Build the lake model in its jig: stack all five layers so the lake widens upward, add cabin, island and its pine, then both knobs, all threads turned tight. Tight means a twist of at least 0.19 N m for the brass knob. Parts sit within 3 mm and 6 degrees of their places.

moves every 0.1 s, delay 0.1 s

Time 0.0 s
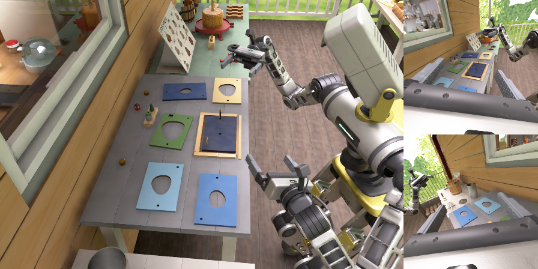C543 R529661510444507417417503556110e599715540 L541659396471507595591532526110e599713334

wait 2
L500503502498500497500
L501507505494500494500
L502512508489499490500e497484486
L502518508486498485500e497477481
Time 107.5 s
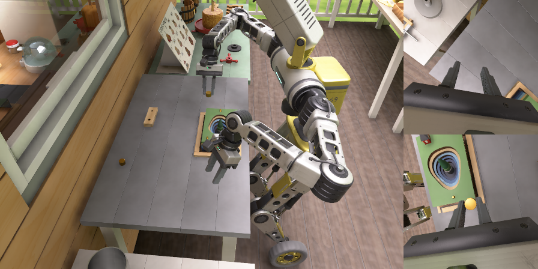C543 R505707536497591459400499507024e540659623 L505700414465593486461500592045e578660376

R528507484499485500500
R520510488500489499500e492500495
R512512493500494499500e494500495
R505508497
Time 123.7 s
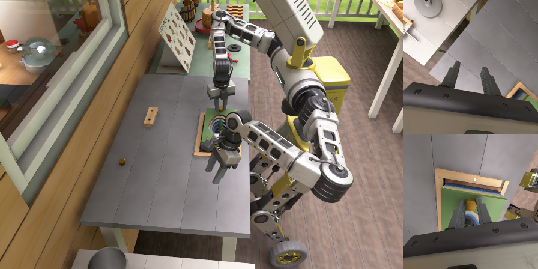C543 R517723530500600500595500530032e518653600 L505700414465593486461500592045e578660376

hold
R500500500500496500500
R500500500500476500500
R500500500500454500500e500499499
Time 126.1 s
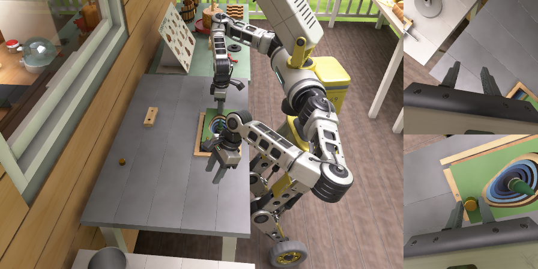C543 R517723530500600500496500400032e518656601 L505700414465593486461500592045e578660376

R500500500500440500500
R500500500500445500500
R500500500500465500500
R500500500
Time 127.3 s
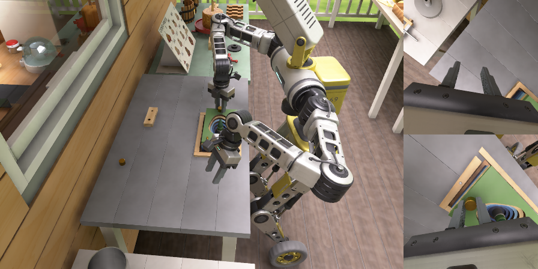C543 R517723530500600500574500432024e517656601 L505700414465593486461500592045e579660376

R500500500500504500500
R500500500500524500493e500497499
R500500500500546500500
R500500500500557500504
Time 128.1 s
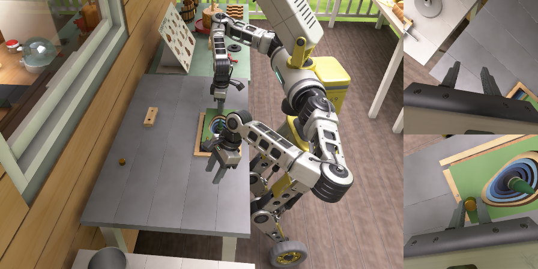C543 R517723530500600500483500401024e517655601 L505700414465593486461500592045e579660376

R500500500500560500500e500498498
R500500500500560500500
R500500500500560500500
R500500500500559500500e500497499
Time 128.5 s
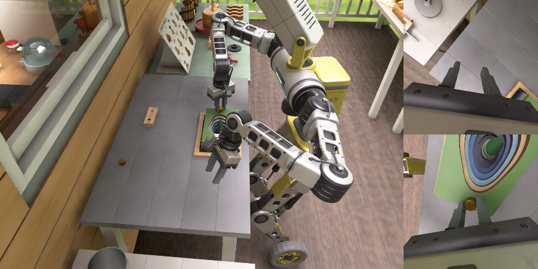C543 R517723530500600500409500459024e517655601 L505700414465593486461500592045e578661376

R500500500500559500500
R500500500500560500500
R500500500500560500500
R500500500500560500500e500497499
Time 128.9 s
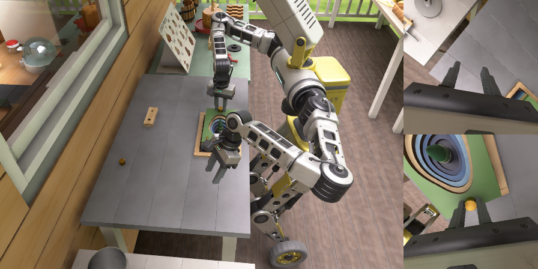C543 R517723530500600500410500544024e517654601 L505700414465593486461500592045e578660376

R500500500500559500500
R500500500500559500500
R500500500500560500500
R500500500500560500500e500497499
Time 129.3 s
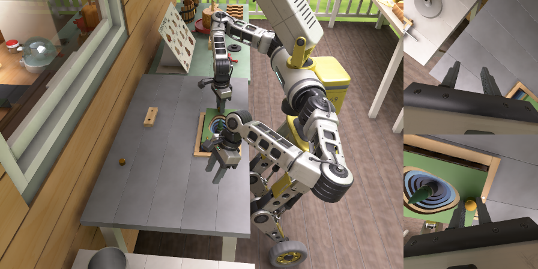C543 R517723530500600500475500597024e517654601 L505700414465593486461500592045e578660376

R500500500500559500500
R500500500500559500500
R500500500500560500500e500498499
R500500500500560500500
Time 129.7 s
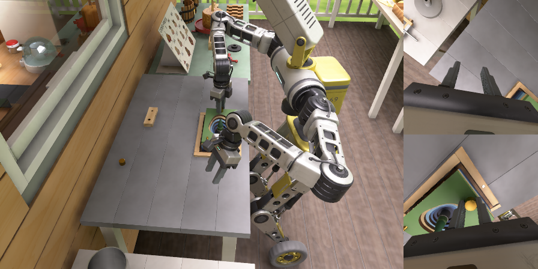C543 R517723530500600500549500587024e517654601 L505700414465593486461500592045e579660376

R500500500500556500500
R500500500500535500500
R500500500500513500500
hold
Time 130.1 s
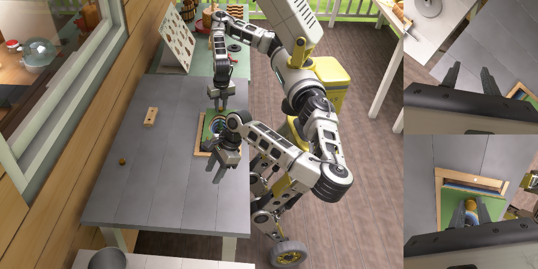C543 R517723530500600500595500530024e517653600 L505700414465593486461500592045e579660376

hold
R500500500500500500510
R500500500500500500508
hold
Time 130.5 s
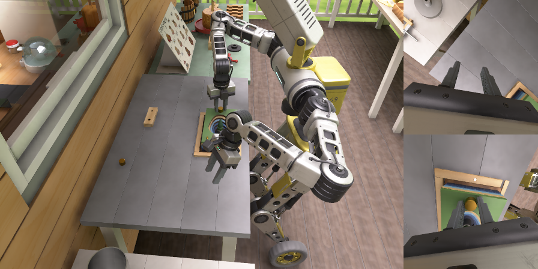C543 R517723530500600500595500530033e517653600 L505700414465593486461500592045e578660376

hold
R500500500500496500500
R500500500500476500500e500498499
R500500500500455500500
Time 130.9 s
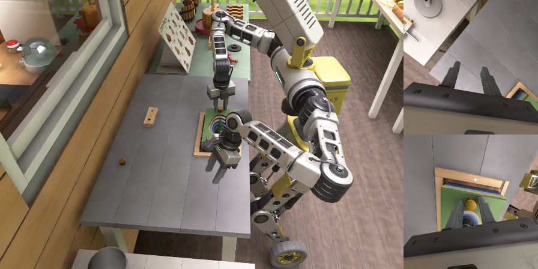C543 R517723530500600500593500535032e517653600 L505700414465593486461500592045e578660376

R500500500500444500500
R500500500500442500500
R500500500500442500500e500500499
R500500500500442500500
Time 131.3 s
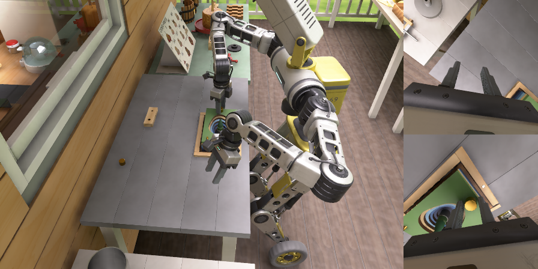C543 R517723530500600500549500587032e517654601 L505700414465593486461500592045e578660376

R500500500500441500500
R500500500500441500500e500500500
R500500500500442500500
R500500500500442500500
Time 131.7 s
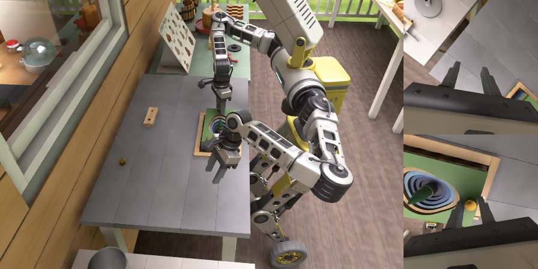C543 R517723530500600500456500590032e517654601 L505700414465593486461500592045e578660376

R500500500500441500500
R500500500500441500500e500499500
R500500500500442500500
R500500500500442500500
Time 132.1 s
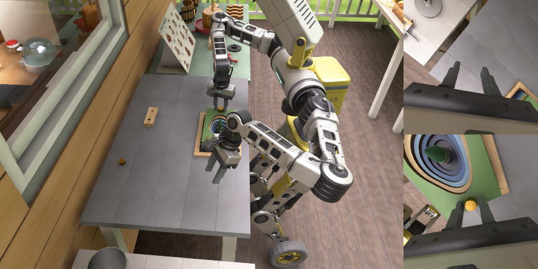C543 R517723530500600500403500525032e517655601 L505700414465593486461500592045e578660376

R500500500500442500500
R500500500500442500500e500500499
R500500500500441500500
R500500500500441500500
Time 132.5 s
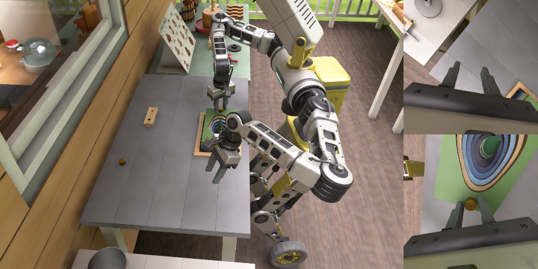C543 R517723530500600500417500444032e517655601 L505700414465593486461500592045e578660376

R500500500500442500500e500501499
R500500500500442500500
R500500500500442500500
R500500500500445500500e500500499
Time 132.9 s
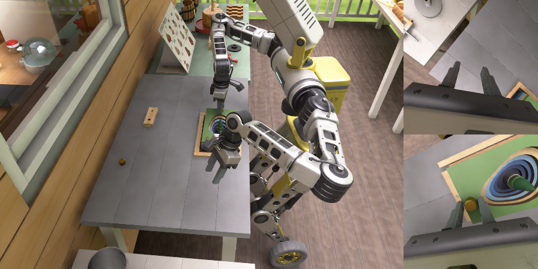C543 R517723530500600500478500402032e517655601 L505700414465593486461500592045e578660376

R500500500500465500500
R500500500500487500500
hold
hold
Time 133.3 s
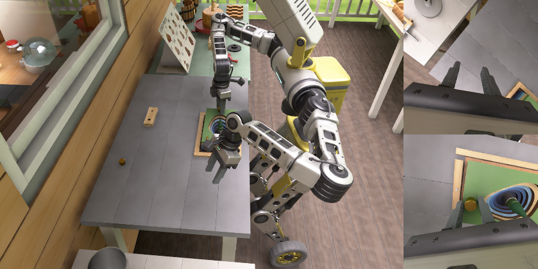C543 R517723530500600500530500405032e517656601 L505700414465593486461500592045e578660376

R500500500500500500468
hold
hold
hold
R500500500500504500500
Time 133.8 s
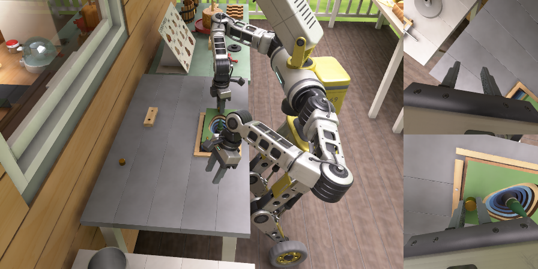C543 R517723530500600500530500405024e517656601 L505700414465593486461500592045e578660376

R500500500500523500500
R500500500500543500500
R500500500500553500500e500497499
R500500500500555500500
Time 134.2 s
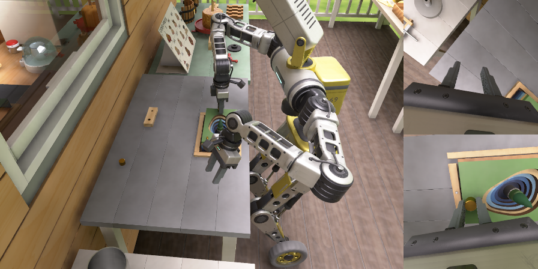C543 R517723530500600500498500400024e517656601 L505700414465593486461500592045e578660376

R500500500500555500500
R500500500500555500500
R500500500500555500500e500496500
R500500500500555500500
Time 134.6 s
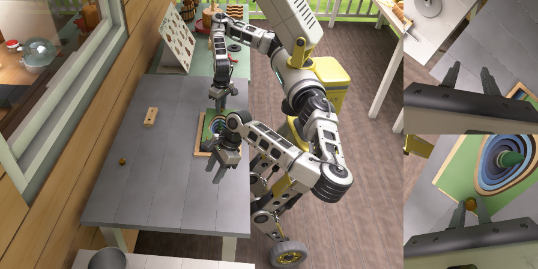C543 R517723530500600500427500432024e517655601 L505700414465593486461500592045e578661376

R500500500500555500500
R500500500500555500500
R500500500500555500500e500498500
R500500500500554500500
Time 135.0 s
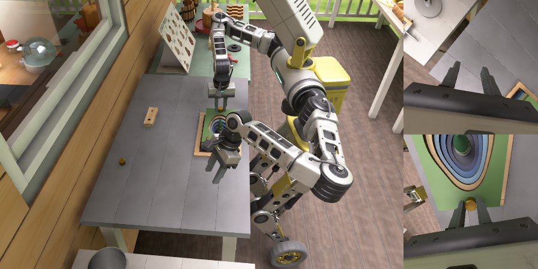C543 R517723530500600500400500506024e517655601 L505700414465593486461500592045e578660376

R500500500500544500500
R500500500500532500500
R500500500500527500500
R500500500500526500500
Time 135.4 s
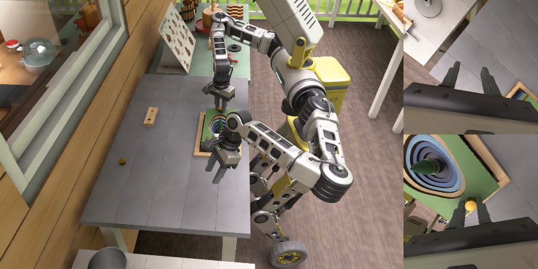C543 R517723530500600500423500564024e517655600 L505700414465593486461500592045e578660376

R500500500500526500500e500497499
R500500500500526500500
R500500500500526500500
R500500500500526500500
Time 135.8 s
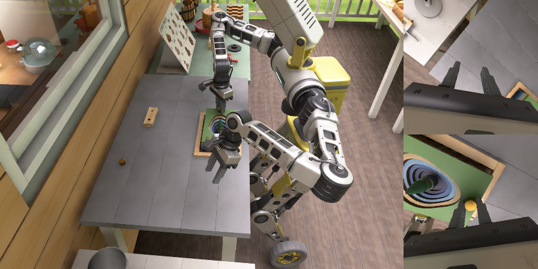C543 R517723530500600500453500588024e517654600 L505700414465593486461500592045e578660376

R500500500500526500500
R500500500500527500500
R500500500500527500500
R500500500500527500500e500498499
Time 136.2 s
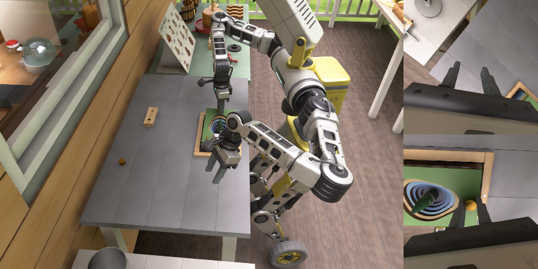C543 R517723530500600500488500599024e517654601 L505700414465593486461500592045e578660376

R500500500500527500500
R500500500500525500500
R500500500500519500500
R500500500500513500500
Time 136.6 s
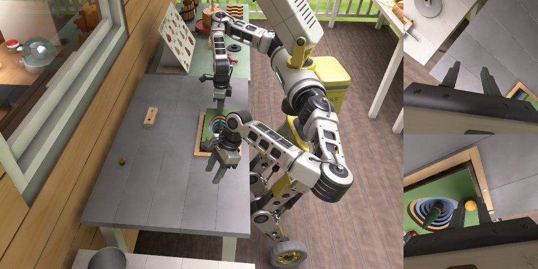C543 R517723530500600500525500597025e517654601 L505700414465593486461500592045e579660376

R500500500500510500500
R500500500500509500500
R500500500500509500500
R500500500500511500500
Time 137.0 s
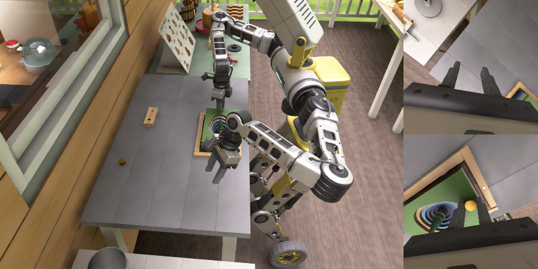C543 R517723530500600500539500592025e517654601 L505700414465593486461500592045e579660376

R500500500500516500500e500497498
R500500500500520500500
R500500500500515500500
hold
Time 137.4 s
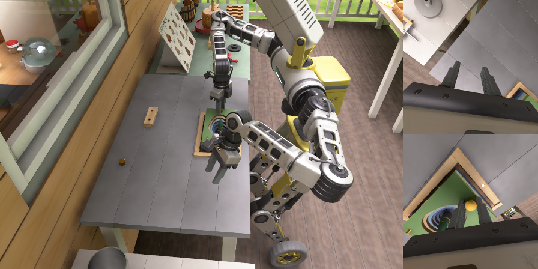C543 R517723530500600500559500581024e517653601 L505700414465593486461500592045e579660376

hold
R500500500500510500500
R500500500500519500500
R500500500500522500500
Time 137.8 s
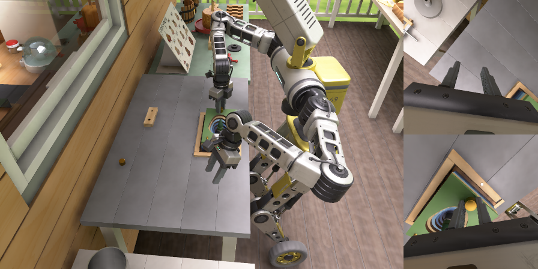C543 R517723530500600500564500577024e517654601 L505700414465593486461500592045e579660376

R500500500500520500500
R500500500501514500500
hold
hold
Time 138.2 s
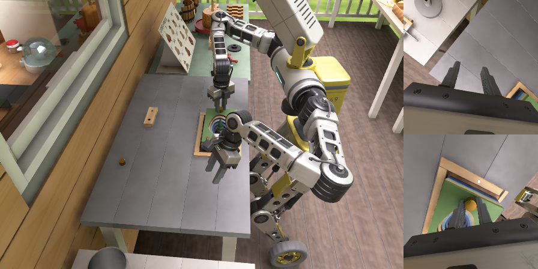C543 R517723530500600500583500556025e517654600 L505700414465593486461500592045e579660376

hold
R500500500500501500510
R500499500499501500509
R500493500
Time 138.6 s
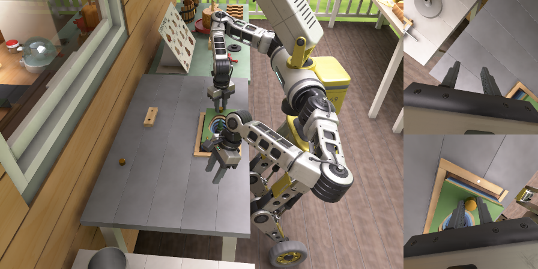C543 R517723530500600500584500554027e517654600 L505700414465593486461500592045e578660376

R500485500500500500500
R500478500e504485501
R500474500
R500477500
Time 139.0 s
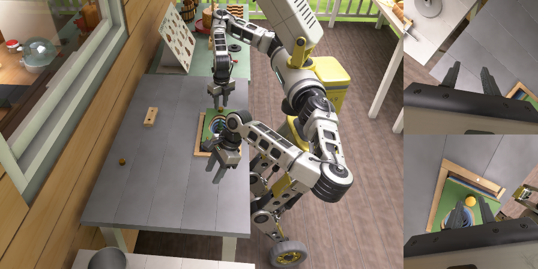C543 R517718530500600500584500554033e518650601 L505700414465593486461500592045e578660376

R500484500
R500492500
hold
hold
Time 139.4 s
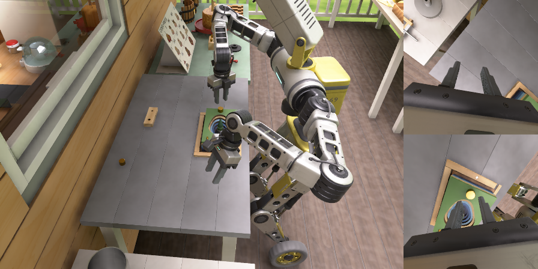C543 R517710530500600500584500554033e520647601 L505700414465593486461500592045e578661376

hold
B500500495
B500500483
R500500501 B500500465
L499500501 B500500449
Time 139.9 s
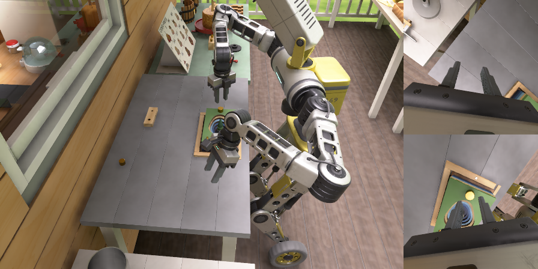C543 R517710531500600500585500552033e522647603 L503700416465593486463500593045e576661377

B500500439
L499500501 B500500437
B500500442
B500500454
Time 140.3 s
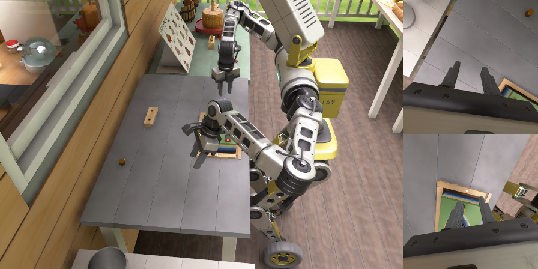C543 R523710544500600500593500537033e539647614 L489700433463593492479500598045e554660382

L501500499 B500500470
B500500487
L501500498500500501500
hold
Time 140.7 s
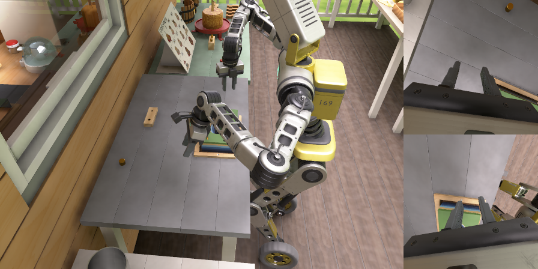C543 R527710552500600500596500528033e550647620 L482700444463593496489500599045e542661387

L500500500
hold
hold
L499500500
L491503503500501500500
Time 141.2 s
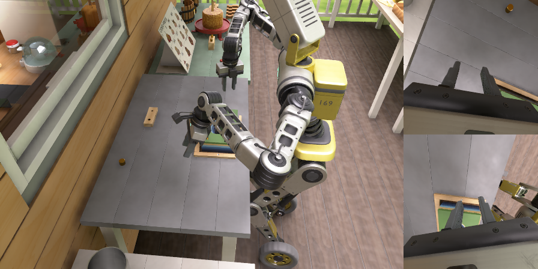C543 R527710551500600500596500528033e550647619 L483700444462592496489500599045e543661387

L481506507500502500495
L469509511500503501500
L459511514500504501500
L454513517500505501500
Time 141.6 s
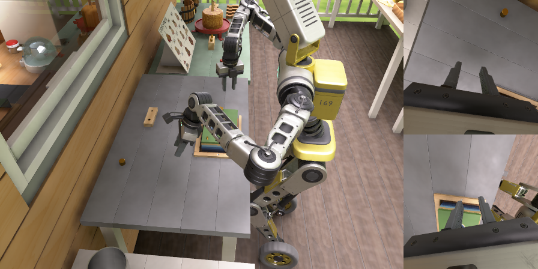C543 R527710551500600500596500528033e550647619 L473703447461592497492500600040e537660390

L451513518500505501500
L451513517500505501500e470498526
L451513517500505502500
L452513517500505502500
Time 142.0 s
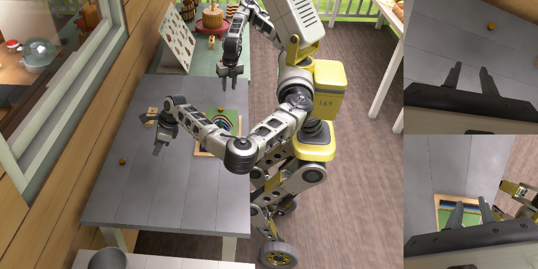C543 R527710551500600500596500528033e550647619 L452709454461592500499500600040e524660399

L453514517500505502500
L455515516500505502500
L458516515500505502500
L461519513500504501500
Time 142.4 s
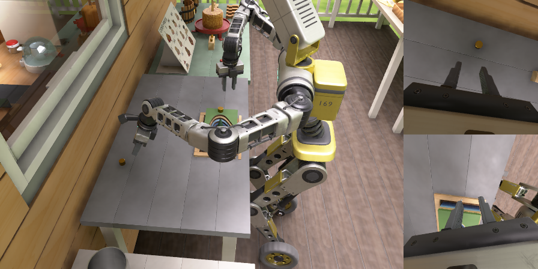C543 R527710551500600500596500528033e550647619 L433715461459591502507500600040e512662413

L464521512501504501500
L470524511
L477526508500502501500
L486525505
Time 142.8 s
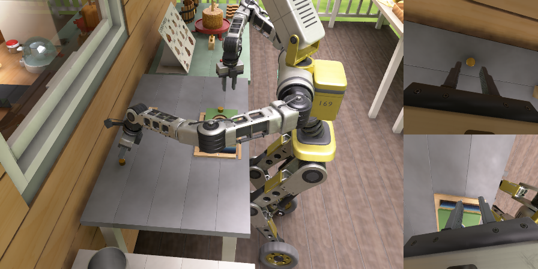C543 R527710551500600500596500528033e550647619 L419725466459591505511500599040e505667427

L493520502500501501500
L498511500
L500504500
hold
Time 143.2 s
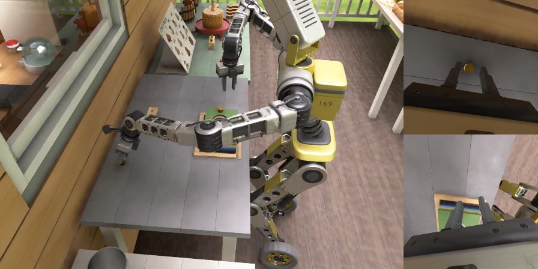C543 R527710551500600500596500528033e550647619 L416732466459591505513500599040e503672432

hold
hold
L500502499500499500500
L500504499
L500506500500498500500
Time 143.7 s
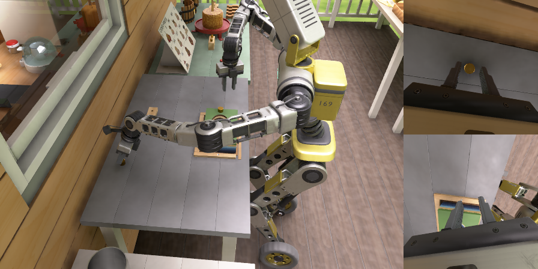C543 R527710551500600500596500528033e550647619 L416732466458591505512500599040e503672432

L500506500
L500506500
L500506500
L500506500
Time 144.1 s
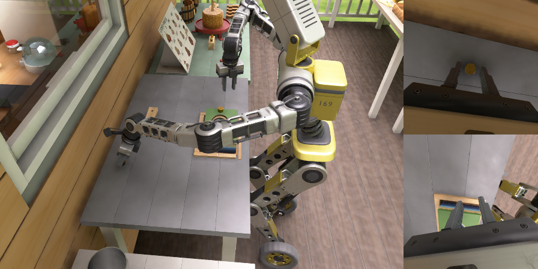C543 R527710551500600500596500528033e550647619 L416735466458591504510500599040e503673432

L500505500
L500505500
L500505500
hold
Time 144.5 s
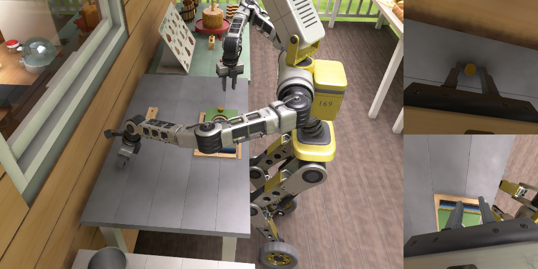C543 R527710551500600500596500528033e550647619 L416737466458591504511500599040e503674433

hold
L500500500500500500460
hold
hold
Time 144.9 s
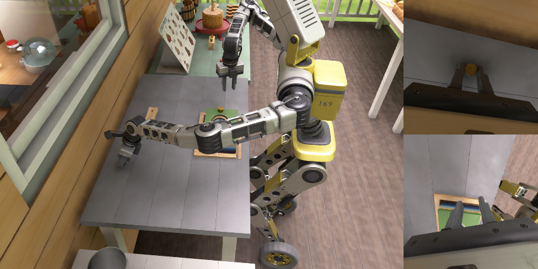C543 R527710551500600500596500528033e550647619 L416738466458591504510500599024e503675433

hold
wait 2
L500490500
L501479501
L505466501
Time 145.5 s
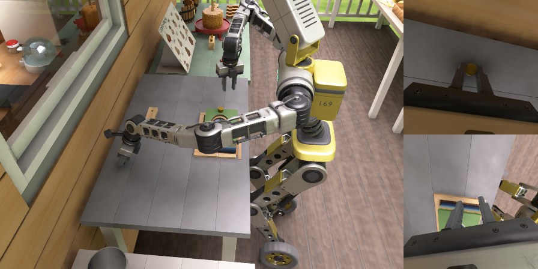C543 R527710551500600500596500528033e550647619 L416735466458591504511500599024e503674433

L511458502500498500500
L520456504500496500500
L529459506500495500500e508474479
L537466507500494500500
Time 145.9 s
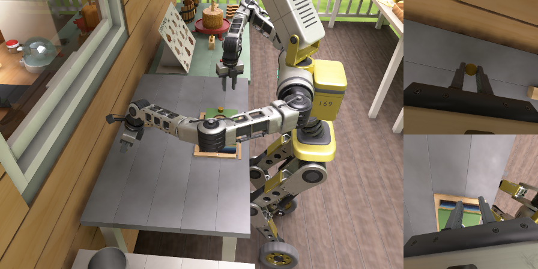C543 R527710551500600500596500528033e550647619 L421720467458591503508500600024e505666427

L543473509500493499500
L547482510500492499500
L549487510500491499500
L550492510500491499500
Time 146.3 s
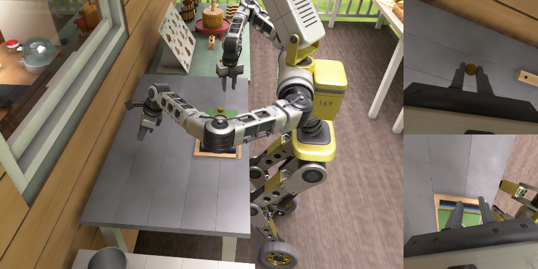C543 R527710551500600500596500528033e550647619 L441708472457590498496500600024e510658418

L551495511500491499500
L551498511500491499500
L549500511500492499500
L548501510500492499500
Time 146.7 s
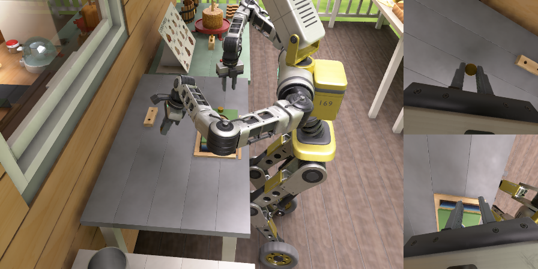C543 R527710551500600500596500528033e550647619 L462705476458591493483500599024e512656413

L546502510500492500500e498494504
L544502509500492500500
L543503509500492499500
L540504509500493499500
